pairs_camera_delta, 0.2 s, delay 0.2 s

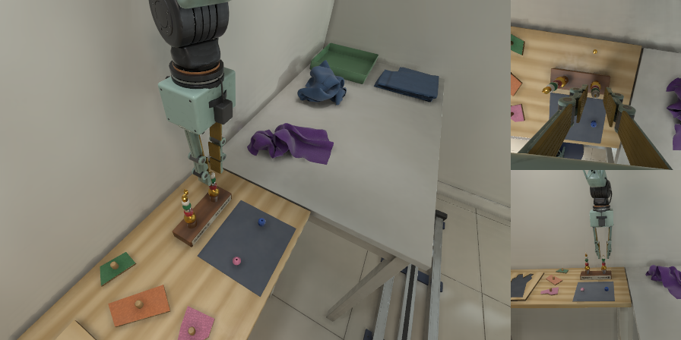R -111 -1 592, -5 68 73, 50 -62 60, 35. Camera 585, 5 -68 -73

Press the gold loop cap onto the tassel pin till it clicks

position x=-48 y=-3 z=+29 rotation rx=+3.1 ry=-3.9 rz=+3.8
